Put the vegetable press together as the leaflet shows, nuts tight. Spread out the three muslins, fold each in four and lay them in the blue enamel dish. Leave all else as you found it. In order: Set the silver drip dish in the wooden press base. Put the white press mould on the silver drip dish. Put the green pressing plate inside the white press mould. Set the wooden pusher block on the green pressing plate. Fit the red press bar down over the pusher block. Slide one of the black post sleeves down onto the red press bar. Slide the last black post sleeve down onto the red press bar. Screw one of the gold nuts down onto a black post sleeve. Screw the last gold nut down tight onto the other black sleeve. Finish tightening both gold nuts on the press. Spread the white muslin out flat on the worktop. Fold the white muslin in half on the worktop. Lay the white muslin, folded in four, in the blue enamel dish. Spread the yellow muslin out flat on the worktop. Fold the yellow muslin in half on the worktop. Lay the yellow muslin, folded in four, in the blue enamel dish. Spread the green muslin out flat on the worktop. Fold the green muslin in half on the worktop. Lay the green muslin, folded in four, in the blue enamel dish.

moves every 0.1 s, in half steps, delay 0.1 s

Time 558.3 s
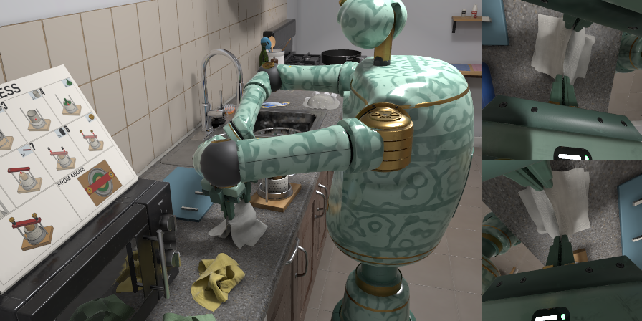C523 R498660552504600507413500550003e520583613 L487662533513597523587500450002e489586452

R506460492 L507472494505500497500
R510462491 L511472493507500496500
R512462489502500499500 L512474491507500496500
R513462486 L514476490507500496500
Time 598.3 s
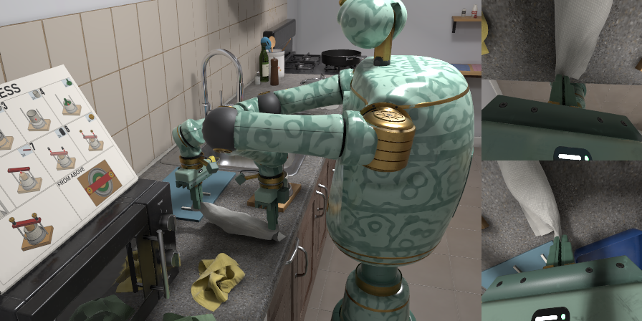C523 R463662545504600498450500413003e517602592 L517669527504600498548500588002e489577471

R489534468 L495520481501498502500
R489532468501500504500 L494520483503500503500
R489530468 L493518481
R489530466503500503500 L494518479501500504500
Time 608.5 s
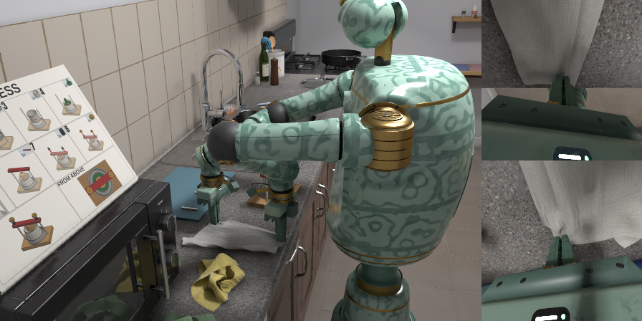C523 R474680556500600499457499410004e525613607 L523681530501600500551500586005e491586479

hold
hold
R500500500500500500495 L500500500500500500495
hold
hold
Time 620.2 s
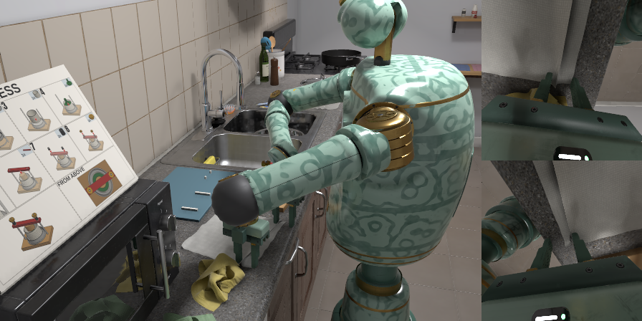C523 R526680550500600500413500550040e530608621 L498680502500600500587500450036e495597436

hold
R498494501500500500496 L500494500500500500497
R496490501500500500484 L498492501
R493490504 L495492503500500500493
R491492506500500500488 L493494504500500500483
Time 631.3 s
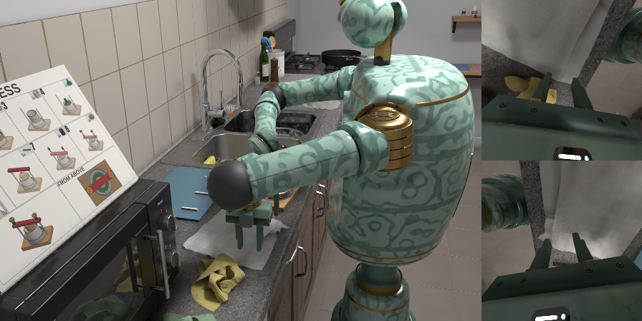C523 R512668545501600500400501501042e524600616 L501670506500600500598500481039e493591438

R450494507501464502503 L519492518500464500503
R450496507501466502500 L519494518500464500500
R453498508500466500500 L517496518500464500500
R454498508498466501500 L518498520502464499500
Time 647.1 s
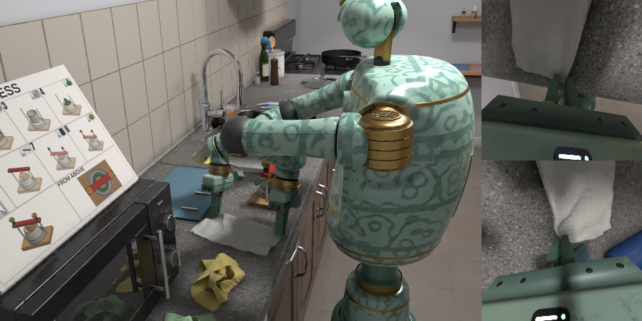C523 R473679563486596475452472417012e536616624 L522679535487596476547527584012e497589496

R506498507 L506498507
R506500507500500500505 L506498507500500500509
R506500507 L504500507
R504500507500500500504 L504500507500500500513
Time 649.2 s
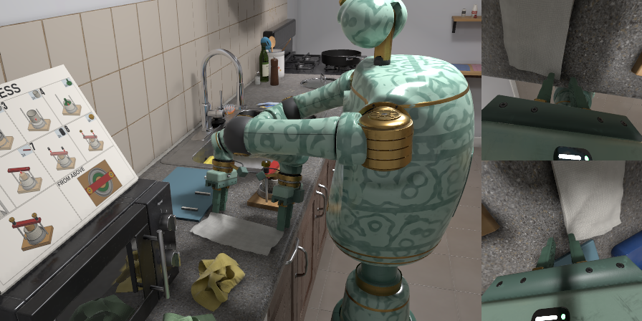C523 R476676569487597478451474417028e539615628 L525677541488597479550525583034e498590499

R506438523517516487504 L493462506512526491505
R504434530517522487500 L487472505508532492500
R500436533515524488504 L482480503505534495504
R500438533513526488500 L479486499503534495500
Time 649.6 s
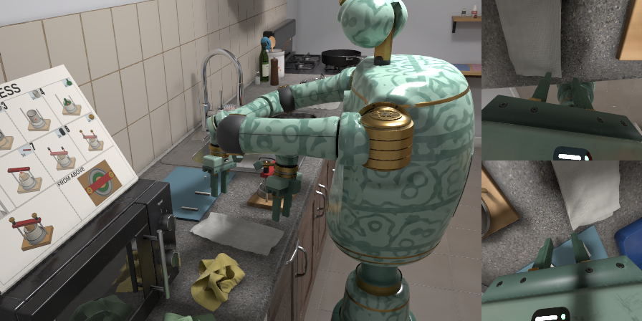C523 R477664574493599492439489421039e535606629 L523670542490599489567515573043e495587492

R503436534512528489500 L475488498503536495504
R507436533510528491500 L472490497503536495500
R510436530505530495500 L470490497503536495505e491514465
R513436534501532498500 L470492497503536495500
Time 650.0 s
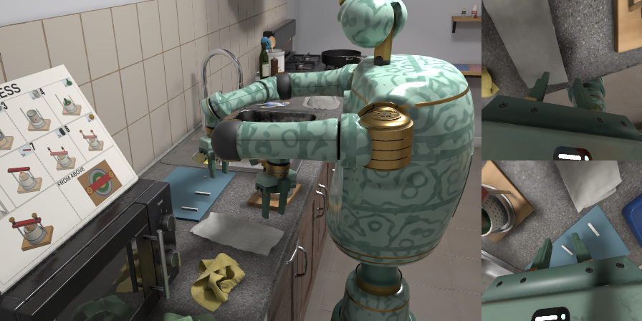C523 R477650582499600500424499435040e532595630 L517667542492599494584510553052e492587485

R513438534501530498503 L470494497503536495504
R510450529499524498500 L471496499503534497500
R507464519499518498500 L473498499503534497500
R505482511 L473500499501536496500
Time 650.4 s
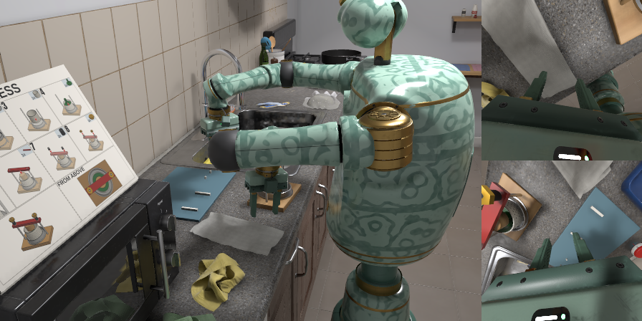C523 R480639588500600500412500452043e535586635 L511666541494600498595506530056e491590478

R503494503500502500500 L473502499499536498500
L473504499499536498500
L473506499499536498503
L473508499499536498500
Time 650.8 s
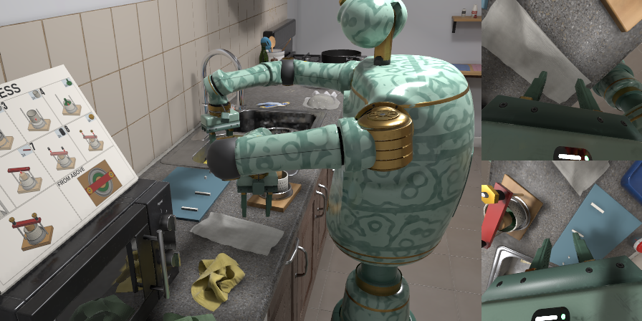C523 R480637589500600500411500454043e536584636 L505667541496600500600504503056e490593474

L471510499500536500500
L471512499499536498500
L471514499499538498500
L471516499499538498500
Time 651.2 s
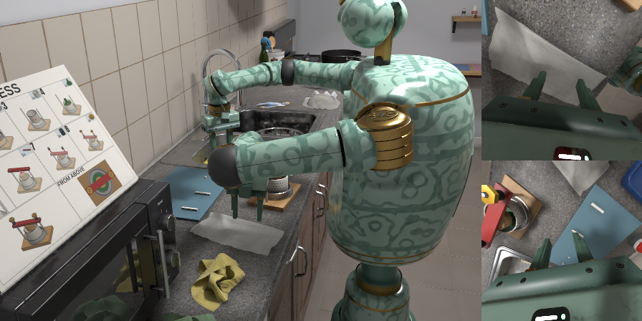C523 R480637589500600500411500454043e536584636 L498669541498600500597502477059e491596472

L473518499500534500503
L477514500500528500500
L485510500500520500500
L494506500500510500500
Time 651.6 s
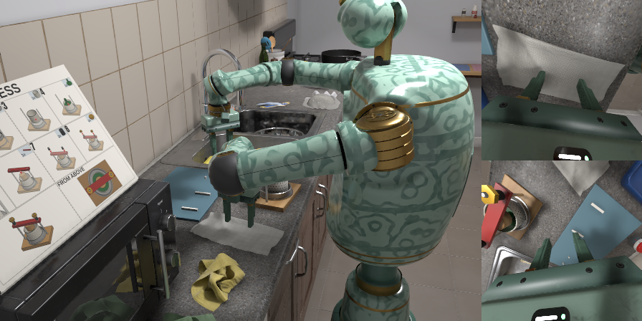C523 R480637589500600500411500454043e536584636 L493673541499600501589501454062e491600471

L498502501500504500500
hold
hold
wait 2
L500504500
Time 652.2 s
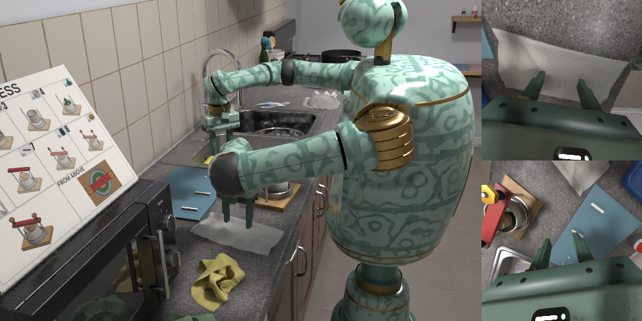C523 R480637589500600500411500454043e536584636 L492674541499600501588501452062e492601471

L500512500
L498520499
L498522499
L498520499500498500500
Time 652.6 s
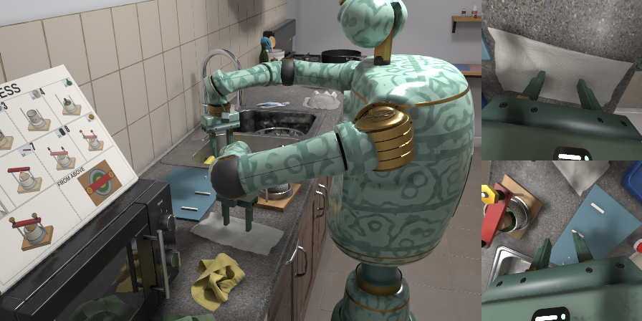C523 R480637589500600500411500454043e536584636 L492677541499600501588501452062e492603471

L498514499
L500506500
hold
hold
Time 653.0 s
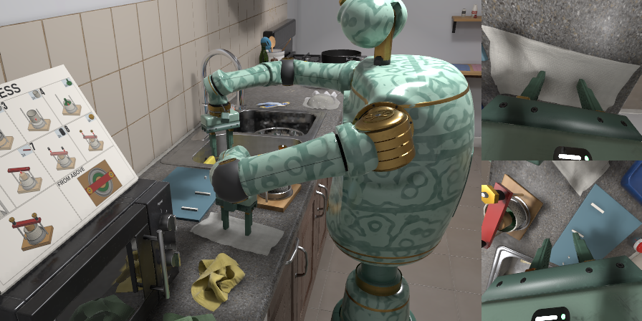C523 R480637589500600500411500454043e536584636 L491679541499600501588501452062e493605471

hold
L500502500
L499504498
L502506499
L502508499
L500508500
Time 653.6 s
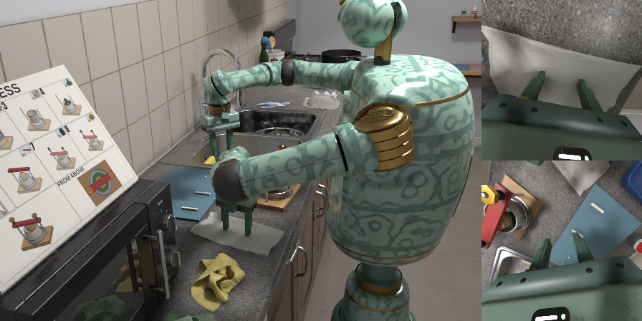C523 R480637589500600500411500454043e536584636 L491680541499600501588501452062e493605471

L500506500500500500497
L500508500500500500509
hold
hold
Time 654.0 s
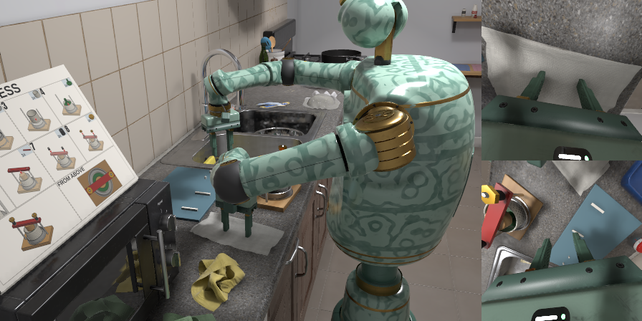C523 R480637589500600500411500454043e536584636 L491681541500600500588500452062e493606472

L500506500501500504490
hold
L500506500501500502507
hold
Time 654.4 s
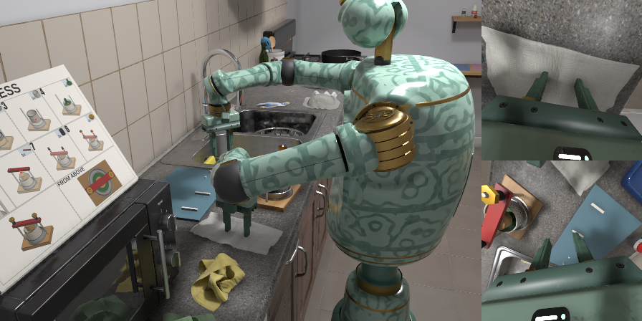C523 R480637589500600500411500454043e536584636 L492681541500600500588500452055e493606472

hold
hold
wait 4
L499508498500500500500
hold
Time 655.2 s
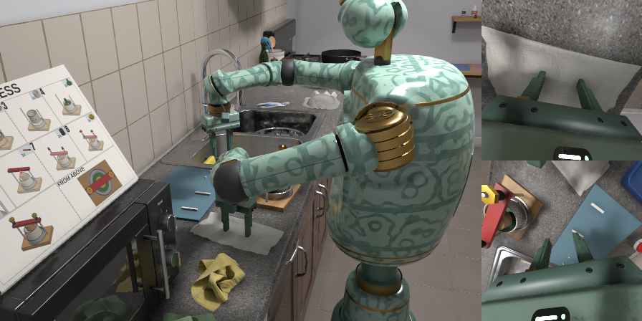C523 R480637589500600500411500454043e536584636 L491681541500600500588500452061e493606472

hold
L502506499
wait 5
L500508500
hold
hold
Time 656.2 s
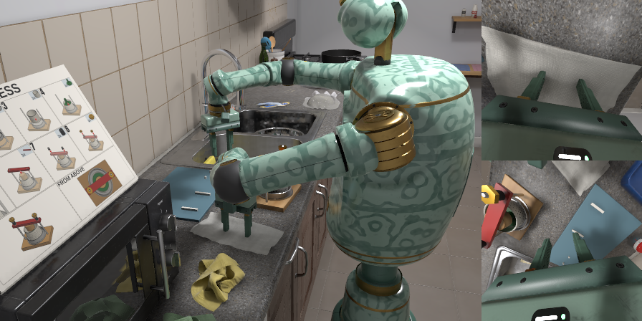C523 R480637589500600500411500454043e536584636 L491681541501600500588499452061e493606472

L501508498500500500494
hold
L500506500
hold
L500508500501500502496
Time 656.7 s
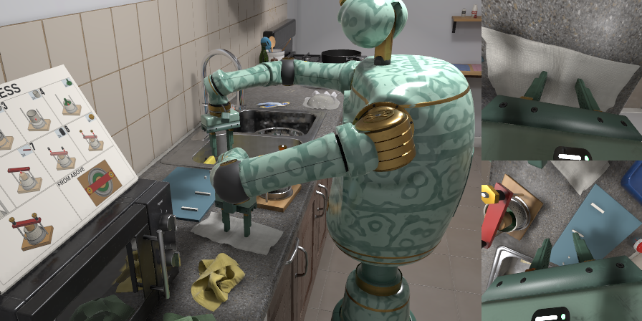C523 R480637589500600500411500454043e536584636 L491681541501600500588499452056e493606472

hold
L501508498
hold
L499506498500500500495
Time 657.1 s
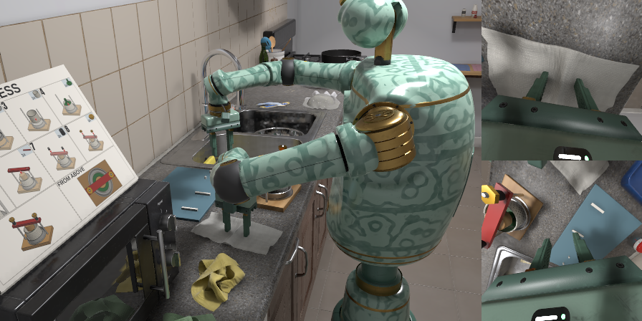C523 R480637589500600500411500454043e536584636 L491681541501600500588500452052e493606472

hold
hold
hold
L500508500499500502496
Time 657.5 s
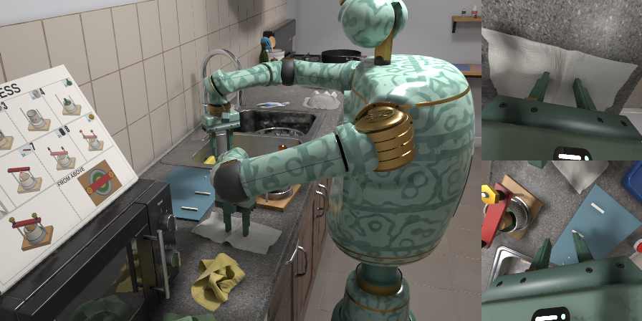C523 R480637589500600500411500454043e536584636 L491681541501600500588499452047e493606472

hold
hold
hold
L499506498500500500495
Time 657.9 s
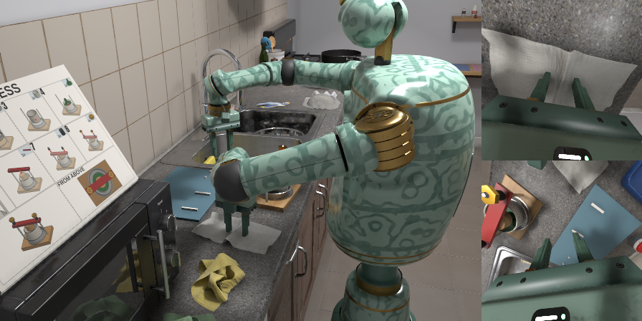C523 R480637589500600500411500454043e536584636 L491681541500600499588499452043e493606472

hold
hold
hold
L502508499501500502495
hold
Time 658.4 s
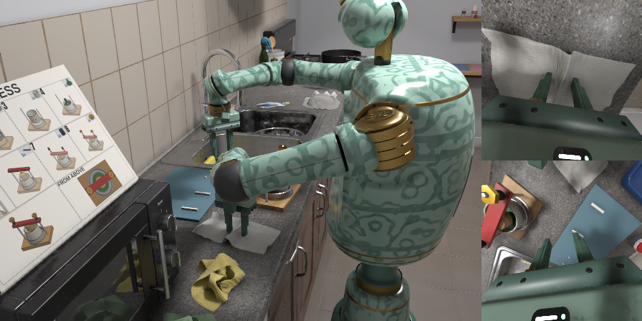C523 R480637589500600500411500454043e536584636 L491681541501600500588499452039e493606472

L501508498500500500500
hold
L500506500500500500496
hold
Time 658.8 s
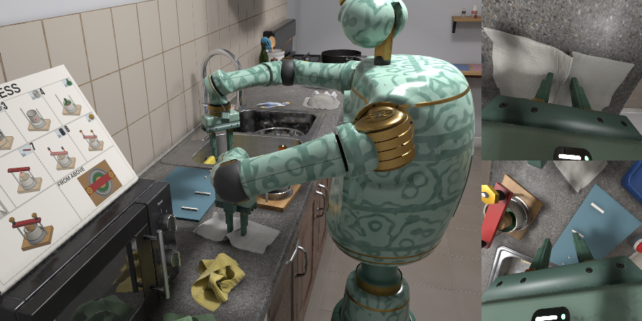C523 R480637589500600500411500454043e536584636 L491681541500600500588500452034e493606472

hold
L501508498
L501508498500500500495
hold
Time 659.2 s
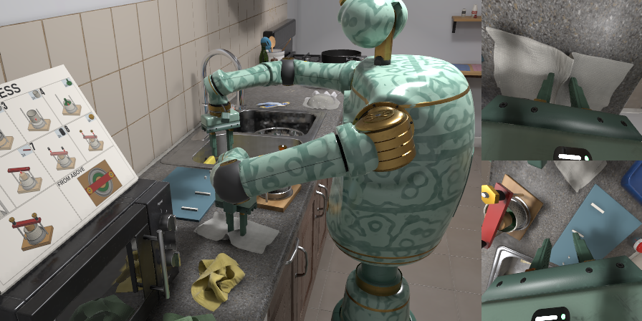C523 R480637589500600500411500454043e536584636 L492681541500600500588500452025e493606472

L500506500
hold
L500508500500500500495
hold
L501508498
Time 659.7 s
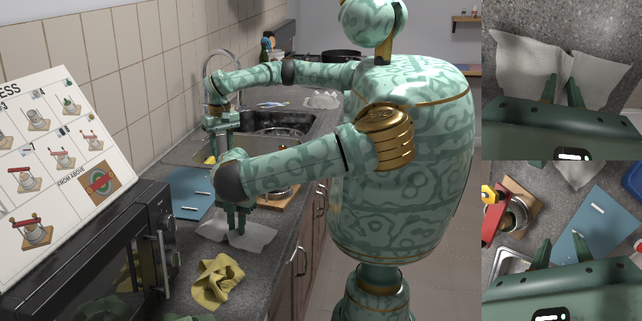C523 R480637589500600500411500454043e536584636 L491681541500600500588500453021e493606472

hold
L501506498498500501495
hold
L501508498
hold
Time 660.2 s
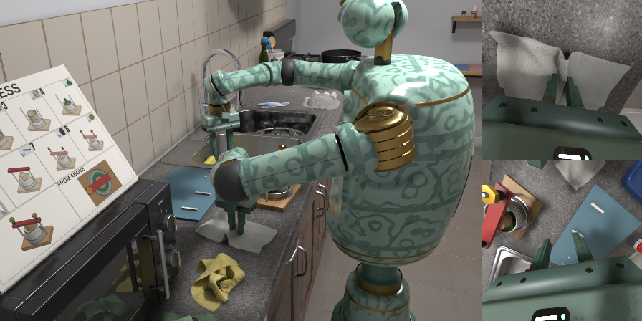C523 R480637589500600500411500454043e536584636 L491681541500600500588500453017e493606472

L501508498500500500494
hold
hold
hold
L502506499500500500496
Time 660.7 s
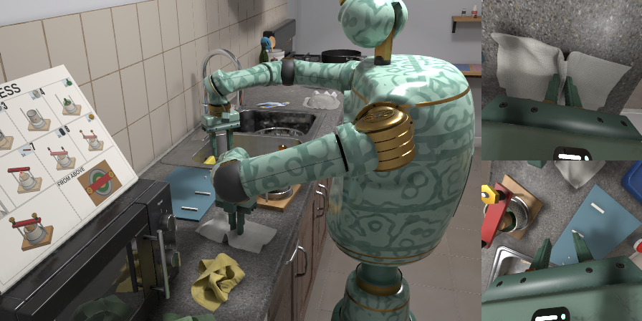C523 R480637589500600500411500454043e536584636 L491681541500600500588500453013e493606472

L502506499500500500504
L501508498500500500507
hold
L501508498498500499490
hold
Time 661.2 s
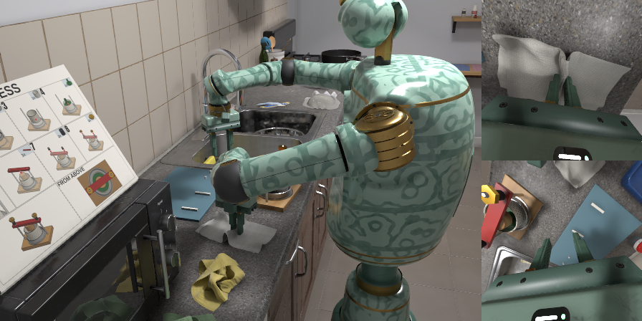C523 R480637589500600500411500454043e536584636 L491681541500600500588500453010e493606472

L499508498498500501505
hold
L499506498500500500495
L499506498
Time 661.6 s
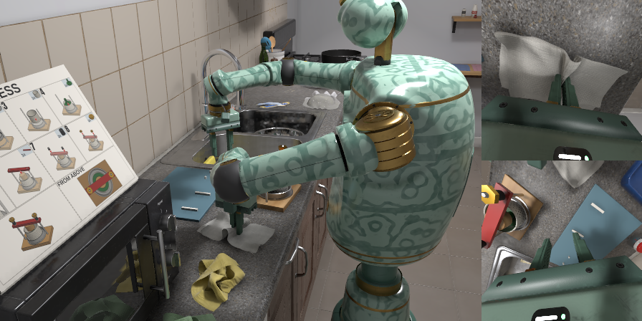C523 R480637589500600500411500454043e536584636 L491681541500600500588500453004e493606472

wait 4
L499508498
hold
hold
hold
L501498498
L501488498
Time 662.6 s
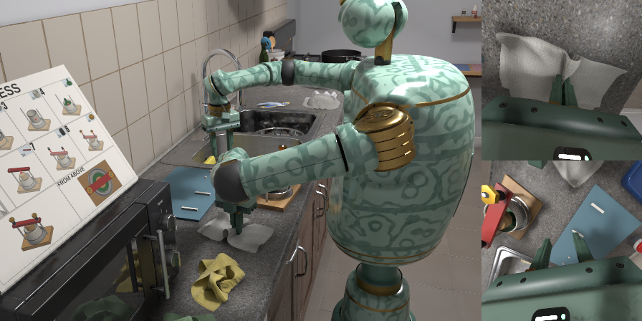C523 R480637589500600500411500454043e536584636 L491681541500600500588500453003e493606472

L500474500
L500462500
L502458499
L502458499
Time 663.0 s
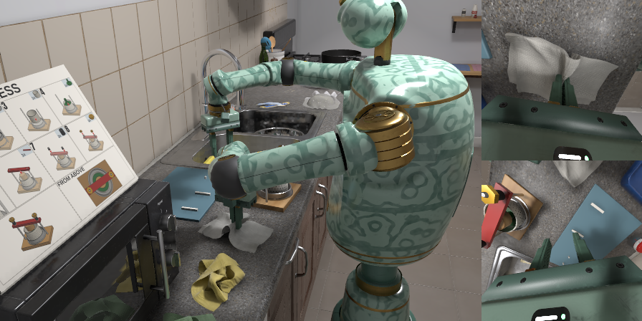C523 R480637589500600500411500454043e536584636 L491674541500600500588500453003e492601471

L500466500
L500476500
L502486499
hold
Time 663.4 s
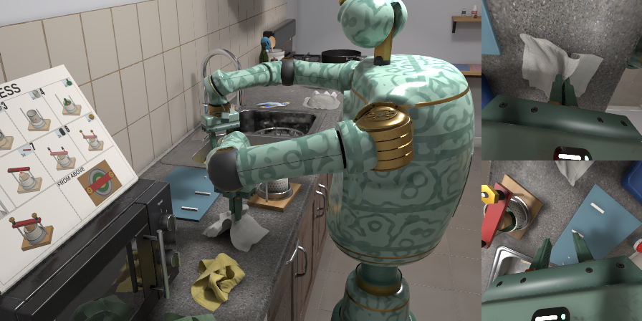C523 R480637589500600500411500454043e536584636 L491669541500600500588500453003e491598471

hold
hold
L500490500501500502500
L500476500
L500462500
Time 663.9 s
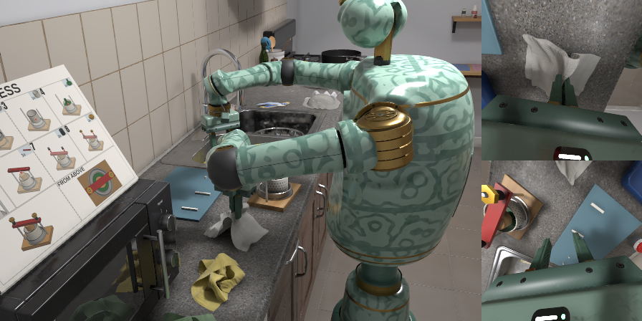C523 R480637589500600500411500454043e536584636 L491667541500600500588500453003e491597471

L502454501
L501448502
L498448501500498500500
L494450500501496504500
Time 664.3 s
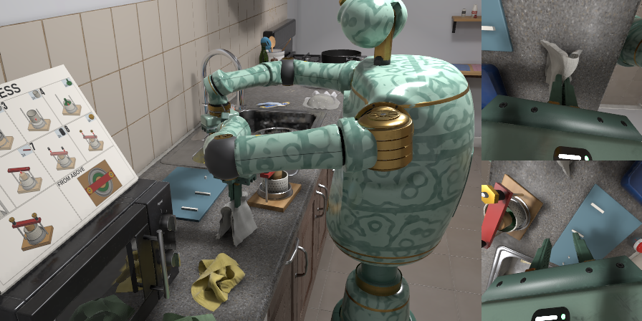C523 R480637589500600500411500454043e536584636 L491657541499600500588501453003e490591470

L485452498503496505500
L472458497504496507500
L464466495504496507500
L459470494504496507500
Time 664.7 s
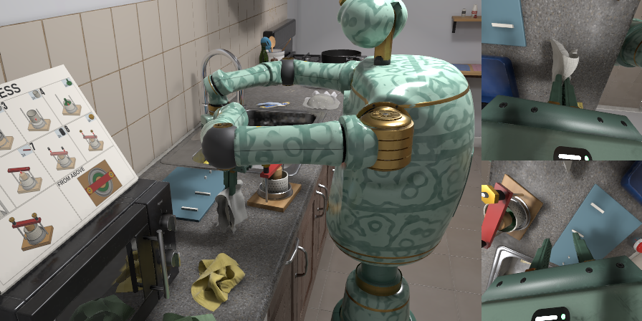C523 R480637589500600500411500454043e536584636 L487648541495600502589505455003e489584468

L457474495504496507500
L463480493502496506500
L474488494502498506500
L487494497
